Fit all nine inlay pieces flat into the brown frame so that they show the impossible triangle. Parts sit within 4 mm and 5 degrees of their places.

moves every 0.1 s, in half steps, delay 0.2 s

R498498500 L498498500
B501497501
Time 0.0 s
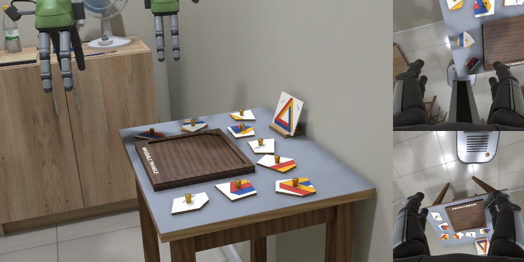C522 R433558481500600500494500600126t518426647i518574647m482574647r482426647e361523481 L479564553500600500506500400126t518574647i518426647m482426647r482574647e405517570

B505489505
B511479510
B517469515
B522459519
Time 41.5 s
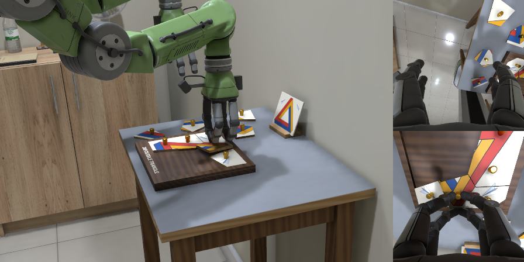C522 R508605504499599488470511595006t518489646i518511646m482506644r482494644e454542456 L481579572500600500548500412126t518574647i518426647m482426647r482574647e415527532

R498504496512502498500t500511496m500491496r500509496
R498506494516502497500t500512495i500487494m500490495r500510495
R498504494518500497500
R498502496512500498500i500488494
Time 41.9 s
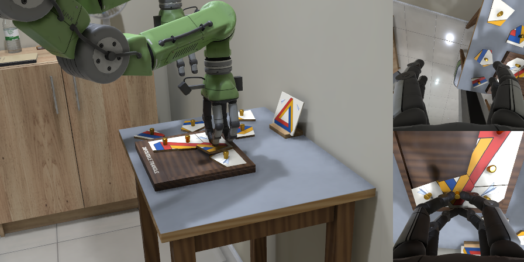C522 R508606504500600494471506595006t519487646i518509646m482505644r482494644e453542455 L481579571500600500548500412126t518574647i518426647m482426647r482574647e416527532

Rt500511495
R498500500502500500500
hold
Rt500513495i500487494m500489495r500511495
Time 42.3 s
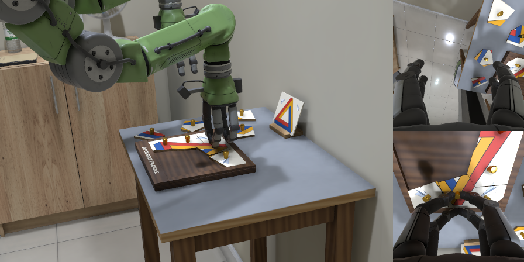C522 R508606504501600500470500596006t519487646i518510646m482505644r482494644e451545451 L481579571500600500548500412126t518574647i518426647m482426647r482574647e416527532

Rt500514494i500486493m500488494r500512494
hold
Rt500513494
Rt500509496i500489495m500491496r500509496
Rt500503499i500496499m500497499r500503499
R500498500t500499500i500501500m500501500r500499500
Rt500499500i500501500m500501500r500499500
Rt500499500i500502500m500502500r500498500
Rt500498500i500502500m500502500r500498500
Rt500497500i500504500m500503500r500497500
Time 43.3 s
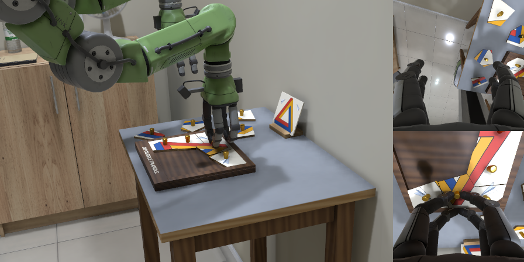C522 R508606504501600501470499595010t519485646i518511646m482507645r482492644e451545451 L481579572500600500548500412126t518574647i518426647m482426647r482574647e416527532

Rm500503500r500497500
Rt500499500i500504500m500506501r500495501
R498490498i500503500m500507501r500494501 L500498498t500495500i500505500m500505500r500495500
R498466498r500495502 L504500496t500490500i500510500m500510500r500490500
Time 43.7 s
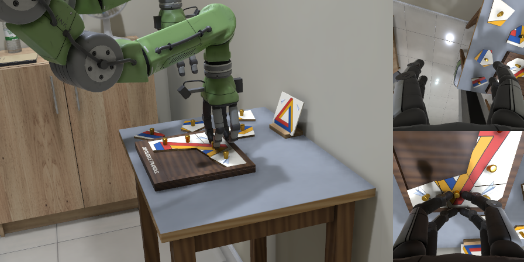C522 R508606504501600501470499596016t519482647i518514646m482510645r482490644e451545451 L481579572500600500548500412126t518574647i518426647m482426647r482574647e415527532

R500440492i500502500m500504501r500496501 L512506492500496500500t500489500i500512500m500512500r500488500
R505420476 L522512489500494500500t500490500i500511500m500511500r500489500
R514426453 L535516483500492500500t500493500i500511500m500511500r500489500
R525452423 L545520480500490500500t500495500i500511500m500511500r500489500
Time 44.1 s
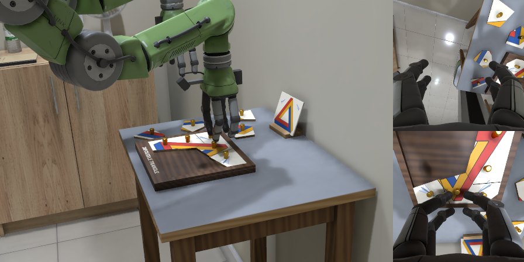C522 R508599503501600501470499596019t519482647i518517646m482516646r482484646e451544450 L483580571500600500549500413113t518564647i518436647m482436647r482564647e417527533

R532480397498500502500 L553522478502488500500t500495500i500511500m500511500r500489500
R537496383 L555524476502488498500t500494500i500511500m500511500r500489500
R539500379 L553526478500488498500t500492500i500511500m500511500r500489500
R539500377 L551526478500488498500t500492500i500512500m500512500r500488500
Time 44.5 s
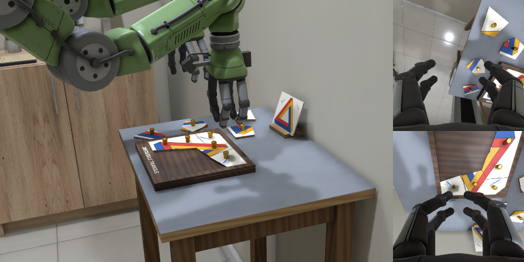C522 R513589489501600501470499596020t519482647i518518646m482517646r482483646e451543445 L492584568499600500555500417091t518556647i518449647m482449647r482551647e423528534

R539498377 L553524478500488498500t500491500i500512500m500512500r500488500
R537500377 L553524480500488498500t500491500i500512500m500512500r500488500
R537500379 L553526480500488498500t500491500i500512500m500512500r500488500
R537500383 L551526480500488498500t500490500i500513500m500513500r500487500
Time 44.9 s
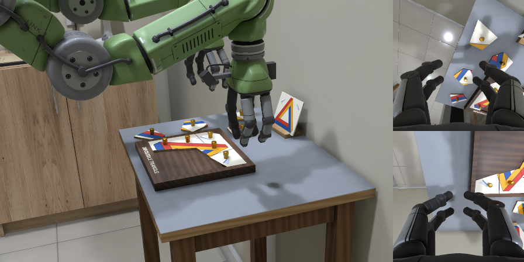C522 R521589463500600501470499596020t519482647i518518646m482517646r482483646e451543436 L504590563499600500562500422067t518546647i518463647m482463647r482537647e432530535

R532500395 L547524482500488498500t500488500i500512500m500512500r500488500
R525500417 L539524484500490498500t500488500i500506500m500506500r500494500
R516498443 L529526487500494498500t500487500i500504500m500504500r500496500
R507498470 L518526493500496498500t500497499i500505499m500505499r500495499
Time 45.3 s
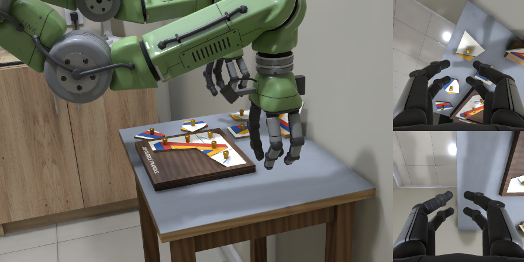C522 R529589439500600501470499596020t519482647i518518646m482517646r482483646e454542430 L516596559499600500569500428039t518533647i518478647m482478647r482522647e442529536

R502498488 L510522496t500490496i500517493m500517493r500483493
R498498498498500500500 L502514498t500495500i500500499m500500499r500500499
L498508500t500492498i500508497m500508497r500492497
Lt500503501i500492503m500492503r500508503
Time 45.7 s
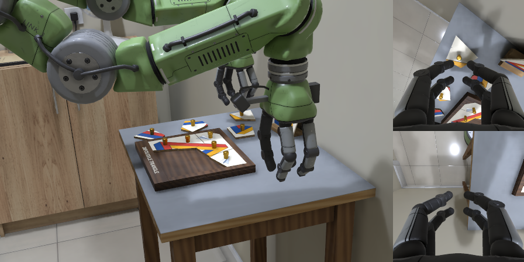C522 R532589431500600501470499596020t519482647i518518646m482517646r482483646e456541428 L521602557500600500572500430019t518522646i518487645m482487645r482513645e447529536

Lt500501501
Lt500502502
hold
hold
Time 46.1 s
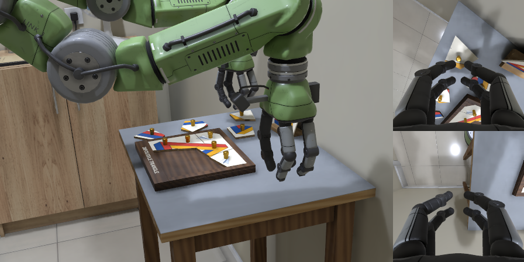C522 R532589431500600500470500596020t519482647i518518646m482517646r482483646e456541428 L521603557500600500572500430017t518518646i518485646m482485646r482515646e447529536

L498510502500498500500
L498522502
L500526502
L500522502t500497499i500502500m500502500r500498500
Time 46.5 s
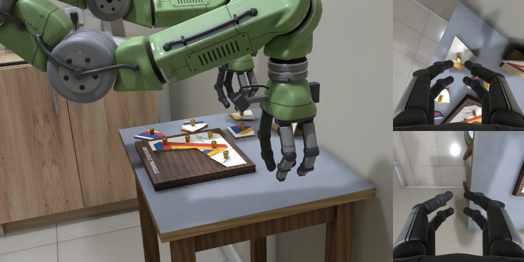C522 R532589431500600500470500596020t519482647i518518646m482517646r482483646e456541428 L521604557500600500572500431020t518518647i518483646m482483646r482517646e447529536

L498516500t500494499i500504500m500504500r500496500
L498510500t500495500i500504500m500504500r500496500
L498502500t500496500i500504500m500504500r500496500
Lt500497499i500505498m500505498r500494498
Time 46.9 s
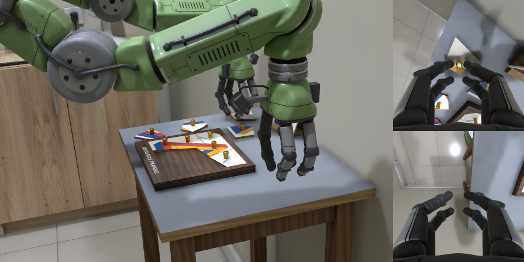C522 R532589431500600500470500596020t519482647i518518646m482517646r482483646e456541428 L521609557500600500572500431016t518515646i518484646m482484646r482516646e448530536

Lt500486494i500521491m500520491r500479491
Lt500477487i500533480m500532481r500468481
L498496500i500532481
L498482498t500479489i500529484m500523486r500477486
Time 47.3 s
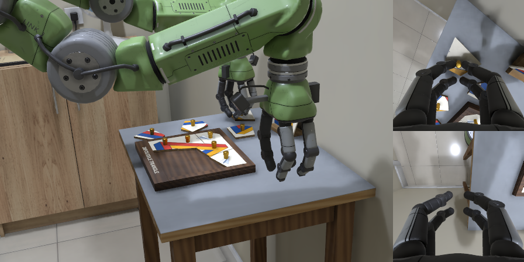C522 R532589431500600500470500596020t519482647i518518646m482517646r482483646e456541428 L521609557500600500572500431007t518512646i518488646m482493644r482506644e448530536

L494464494500504500500t500481491i500527486m500521488r500479488
L485452473500514500500t500487495i500519492m500513494r500487494
L476448449500526500500t500491496i500515494m500509496r500491496
L465462419500542500500t500489495i500517492m500511495r500490495
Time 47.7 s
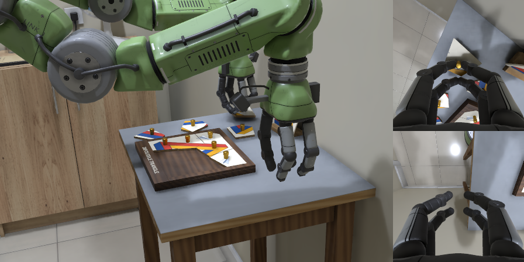C522 R532589431500600500470500596020t519482647i518518646m482517646r482483646e456541428 L521607557500600500572500431006t518510645i518489645m482495643r482505643e447530536

R498498498 L456482394500556502500t500489495i500517492m500511495
L449496380500564502500
L449500378500566502500r500489495
L451500378498566502500i500516493m500510495r500490495
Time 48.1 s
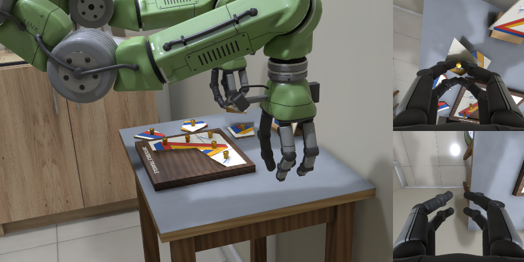C522 R532589431500600500470500596020t519482647i518518646m482517646r482483646e456541428 L514598541500600500549500413007t518511646i518489646m482494644r482505644e438532528

L453500378498566502500t500490496i500515494m500509496r500491496
L453500378498566500500i500514494r500492496
L453502380498564500500t500491496m500508496
L458504388498560502500i500513495m500507497r500493497
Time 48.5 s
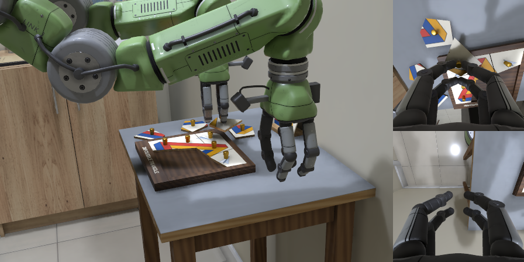C522 R532589430500600500470500596020t519482647i518518646m482517646r482483646e456541428 L504598515500600501502501400007t518511646i518489646m482494644r482505644e427534520

L464508400498554502500t500492496i500512495r500494497
L473516427498540500500m500506497
L482524453498526500500t500492497m500506498
L491520476498514500500i500513495m500507497r500493497
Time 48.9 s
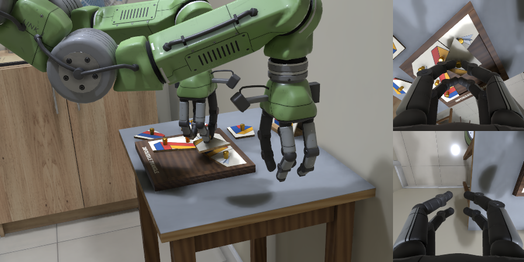C522 R532589430500600500470500596020t519482647i518518646m482517646r482483646e456541428 L496599491500600501459501409007t518511646i518489646m482494644r482506644e422534514

L496512492t500490496i500515494m500509496r500491496
Li500514494r500492496
Lt500491496i500512495m500507497r500493497
Lt500492497i500511496m500506498r500494498
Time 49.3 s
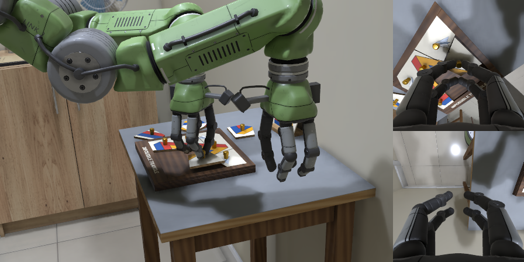C522 R532589430500600500470500596020t519482647i518518646m482517646r482483646e456541428 L494603484500600500448500415007t518512646i518489646m482494644r482506644e422535513

Lt500493497i500510496m500505498r500495498
hold
Lt500494497i500509496m500503498r500496498
Lt500494498i500508497m500503499r500497499
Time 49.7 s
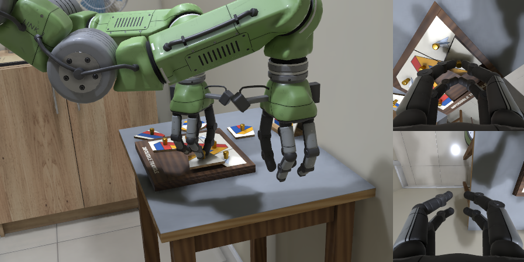C522 R532589430500600500470500596020t519482647i518518646m482517646r482483646e456541428 L494603484500600500448500415007t518512646i518489646m482494644r482506644e422535513

Li500507497
Lt500492497i500509496m500505498r500495498
Lt500493497r500496498
L496500502t500495498i500508497m500503499r500497499
Li500507497m500502499r500498499
L498498502t500496498i500506498m500501499r500499499
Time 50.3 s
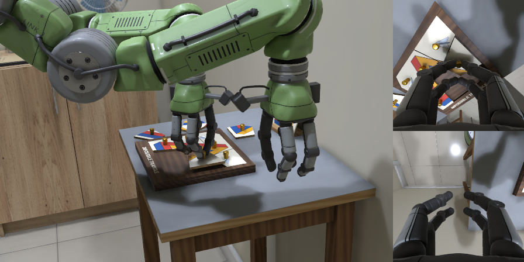C522 R532589430500600500470500596020t519482647i518518646m482517646r482483646e456541428 L494603484500600500448500415007t518512646i518489646m482494644r482506644e422535513

hold
hold
Lt500493497i500510496m500505498r500495498
L498504502t500490496i500514494m500509496r500491496
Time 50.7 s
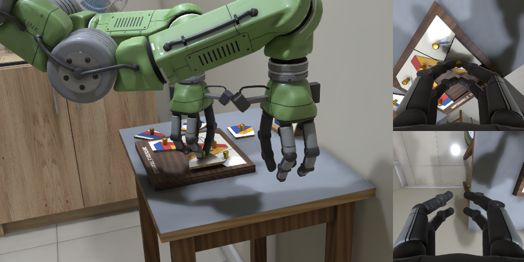C522 R532589430500600500470500596020t519482647i518518646m482517646r482483646e456541428 L494603485500600500448500415008t518512646i518488646m482493644r482507644e422536513

L498516502498502500500t500489495i500515493m500510495r500490495
L500518500498504500500m500510496r500490496
L504510498t500490496i500514494m500509496r500491496
L506502498t500493498i500510497m500504499r500496499
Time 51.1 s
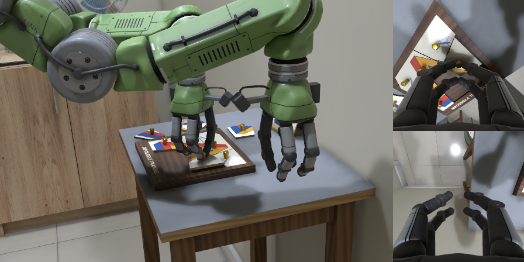C522 R532589430500600500470500596020t519482647i518518646m482517646r482483646e456541428 L494604485500600500448500415007t518511646i518489646m482494644r482506644e422536513

Lt500496499i500506498m500501500r500499500
L500500502i500505498m500500501r500500501
Lt500497498i500504498m500499500
hold
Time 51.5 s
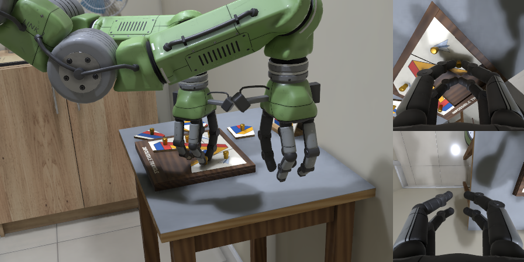C522 R532589430500600500470500596020t519482647i518518646m482517646r482483646e456541428 L495606484500600499447499415008t518512647i518489647m482494645r482506645e423536513

Lr500500499
Lt500496499m500501500
Lt500495498r500499499
Lt500494498i500506498m500504499r500497499
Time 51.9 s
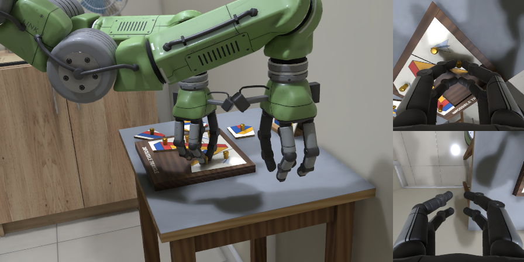C522 R532589430500600500470500596020t519482647i518518646m482517646r482483646e456541428 L495606484500600499447499416008t518512646i518488646m482492645r482507645e423536513

hold
Lm500503499
Lt500497499i500503499m500501499r500499499
L498498502t500501500i500501500m500499500r500501500
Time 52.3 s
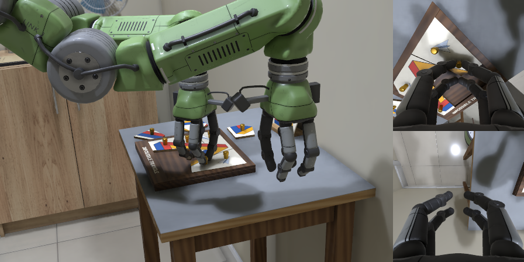C522 R532589430500600500470500596020t519482647i518518646m482517646r482483646e456541428 L495606484500600499446499416008t518512646i518488646m482493645r482507645e423536513

Lt500501500i500499500
Lt500502500i500498500m500498500r500502500
Lt500502500i500497500m500497500r500503500
Lt500502500i500497500m500496500r500503500
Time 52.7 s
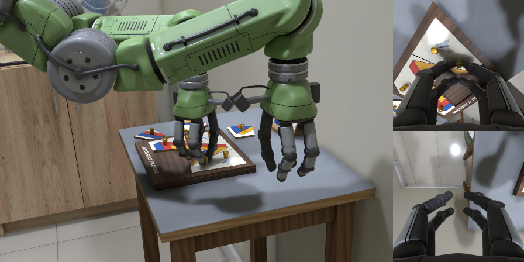C522 R532589430500600500470500596020t519482647i518518646m482517646r482483646e456541428 L495606485500600499447499416011t518514647i518488646m482492645r482508645e423536513

Lt500503500i500496500m500494501r500505501
Lm500494501r500506501
Lm500495501r500506501
L498494500m500496501
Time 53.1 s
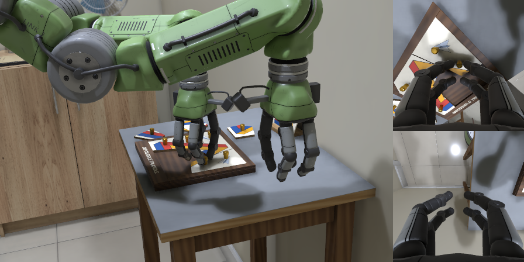C522 R532589430500600500470500596020t519482647i518518646m482517646r482483646e456541428 L495606485500600499447499415018t518517647i518484646m482487645r482512645e423536513

L498484500i500499500r500503501
L504474512500492500500
L513468537500478500500
L527470565500460500500
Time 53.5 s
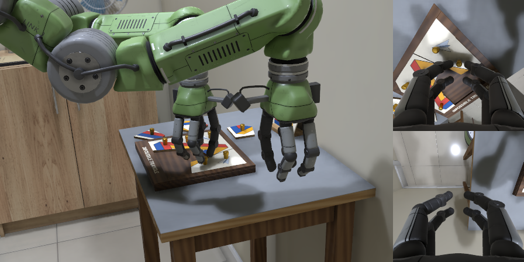C522 R532589430500600500470500596020t519482647i518518646m482517646r482483646e456541428 L495604485500600499447499415020t518518647i518482646m482483646r482517646e423536513

L540482592500442500500
L552492608502430500500
L553498614502428500500
L554500612502428500500
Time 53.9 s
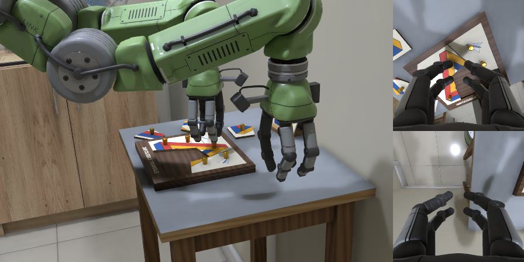C522 R532589430500600500470500596020t519482647i518518646m482517646r482483646e456541428 L502599500500600499479499402020t518518647i518482646m482483646r482518646e425534516

L554502610502430500500
L548506596502438500500
L535512571502454500500
L520516543502472498500
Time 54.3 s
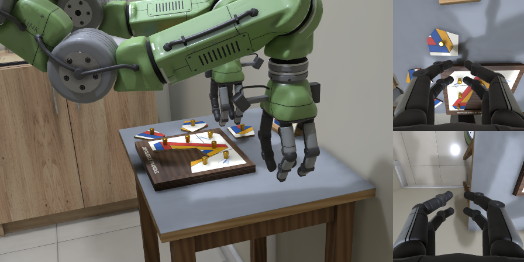C522 R532589430500600500470500596020t519482647i518518646m482517646r482483646e456541428 L513600521500600499525499403020t518518647i518482646m482483646r482518646e436533522

L507512518502488498500
L500506504
hold
hold
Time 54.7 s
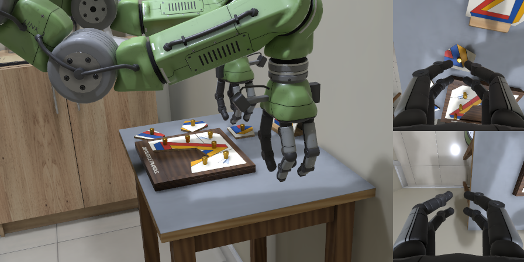C522 R532589431500600500470500596020t519482647i518518646m482517646r482483646e456541428 L518603532499600500548500412020t518518647i518482647m482483646r482518646e442532526

hold
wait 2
L498510498
L498520498
L498524498
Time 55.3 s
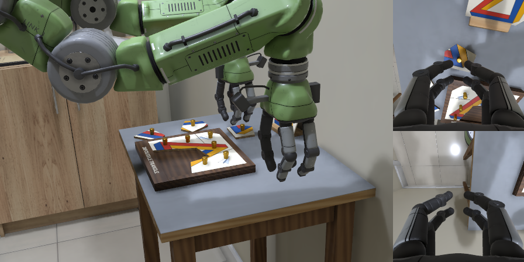C522 R532589431500600500470500596020t519482647i518518646m482517646r482483646e456541428 L518603532500600500547500412020t518518647i518482647m482483646r482518646e442532526

L498522500t500497500i500503500m500502500r500497500
L498518500t500495500i500505500m500505500r500495500
L498510500t500495500
L498502500t500498500i500502500m500502500r500498500
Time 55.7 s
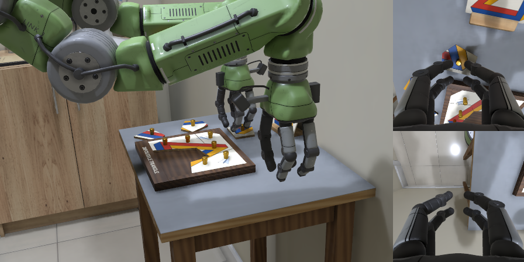C522 R532589430500600500470500596020t519482647i518518646m482517646r482483646e456541428 L518608531500600500547500412019t518517647i518483646m482483646r482517647e442533525

Lt500492497i500511496m500510496r500489496
Lt500484493i500522490m500522490r500478490
Lt500479489i500529484m500528484r500472484
L498496500t500483491i500525487m500519490r500481490
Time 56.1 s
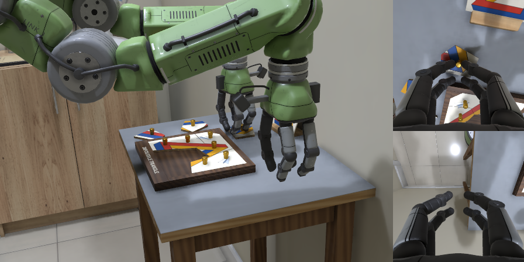C522 R532589430500600500470500596020t519482647i518518646m482517646r482483646e456541428 L518610531500600500547500412009t518512646i518487646m482489646r482511646e442534525

L496480500t500485493i500522489m500515492r500484492
L494462494t500487494i500520490m500513493r500486493
L479450473502500498500i500519491m500512494r500487494
L462446450502498498500t500488495i500518492m500511495r500488495
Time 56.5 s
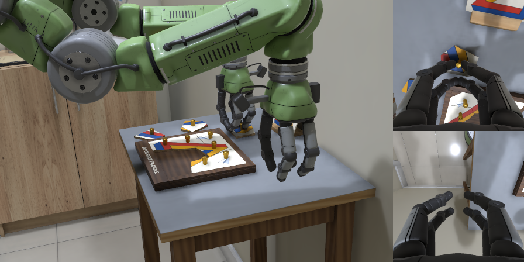C522 R532589430500600500470500596020t519482647i518518646m482517646r482483646e456541428 L518609531500600500547500412006t518510646i518489646m482495643r482505643e442533525

L443462426504498498500t500489495i500517492m500510495r500489495
L432480405506498498500i500516493m500510496r500490495
L424494397506498498500t500490496i500514494m500508497r500492496
L424500395504496498500t500491496i500513495m500507497
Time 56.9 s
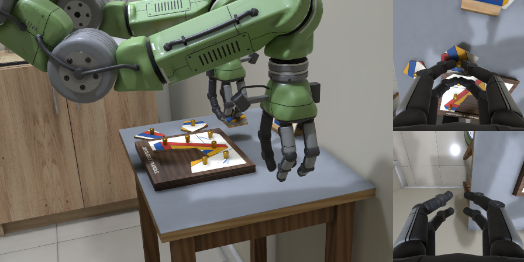C522 R532589431500600500470500596020t519482647i518518646m482517646r482483646e456541428 L512598521502600502548501412007t518511646i518489646m482494644r482505644e433534521

L424504395504496498500i500512495m500507497r500494497
L426502397504498498500t500492497i500511496m500506498r500495498
L428504401504498498500t500493497m500505498
L434508409504498498500i500510496m500504498r500496498
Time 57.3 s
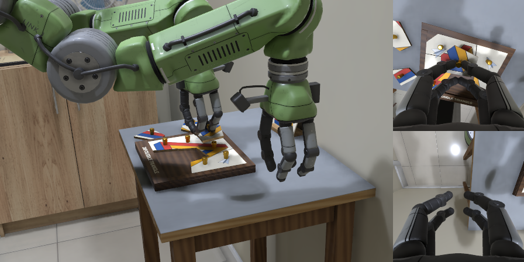C522 R532589430500600500470500596020t519482647i518518646m482517646r482483646e456541428 L498598502504600506550503413007t518511646i518488646m482494644r482506644e419538516

L447516430504498500500t500494497i500509496
L462522452t500494498i500509497m500503499r500497499
L481518475i500508497
L492512492498500500500t500493497i500510496m500505498r500495498
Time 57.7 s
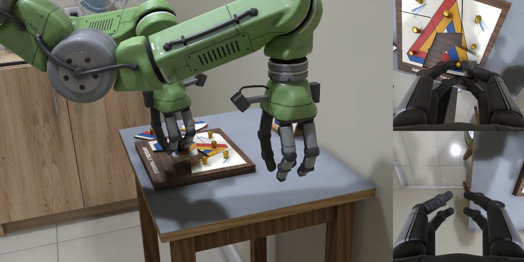C522 R532589430500600500470500596020t519482647i518518646m482517646r482483646e456541428 L482600480506599511551507414007t518511646i518488646m482494644r482506644e413539513

Lm500504498r500496498
Lt500494498i500508497m500502499r500497499
Lt500495498i500507497r500498499
Lm500501499
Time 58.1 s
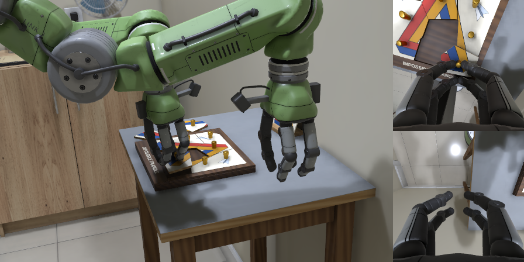C522 R532589430500600500470500596020t519482647i518518646m482517646r482483646e456541428 L480603477505599511551507414007t518511646i518488646m482494644r482506644e412540513

Lt500495498r500499499
Lt500496498i500506498m500501500r500499500
Lt500495498i500508497m500503499r500498499
Lt500493498i500509497m500504499r500496499
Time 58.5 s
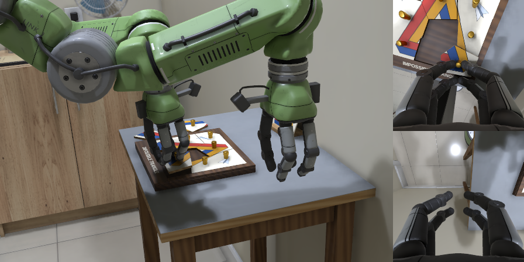C522 R532589430500600500470500596020t519482647i518518646m482517646r482483646e456541428 L480602477505599511551506414008t518511647i518488646m482493644r482507644e412540513

L498500502t500493497i500510496m500505498r500495498
L498508502500506500500m500504498r500496498
L496516502498510502500t500495498i500507497m500502499r500498499
L494512498t500496499i500506498m500501500r500499500
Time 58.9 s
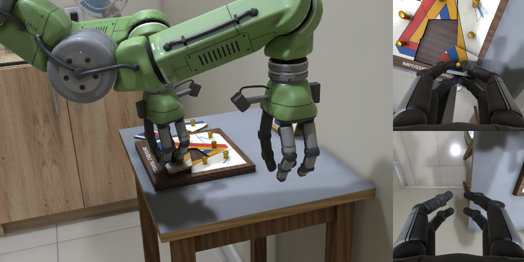C522 R532589430500600500470500596020t519482647i518518646m482517646r482483646e456541428 L480603477505599510551506414008t518511646i518488646m482493644r482506645e412540513

L492504494
Lt500496498m500501500r500499500
L496500498t500497498i500505498m500499500r500501500
L498502500496500502500t500498499i500504499m500498500
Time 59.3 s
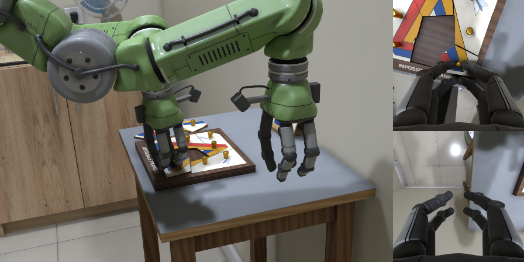C522 R532589430500600500470500596020t519482647i518518646m482517646r482483646e456541428 L479605476505599510547506412008t518511647i518488646m482493645r482507645e412541513

L500504502490500506500i500503499r500502500
L502506504486500507500t500495498i500508497m500503499r500497499
L502506506484500507500t500493497i500512495m500506497r500494497
Li500513495m500507497r500493497
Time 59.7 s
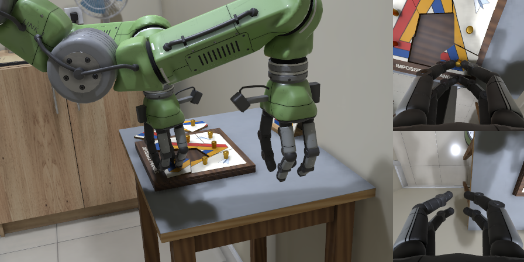C522 R532589430500600500470500596020t519482647i518518646m482517646r482483646e456541428 L480606476502600505547503412009t518511646i518487647m482491645r482508645e412541513

Li500512495m500505498r500495498
hold
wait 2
Lt500497499i500506498m500502499r500498499
L498498500t500499500i500500501m500501500r500499500
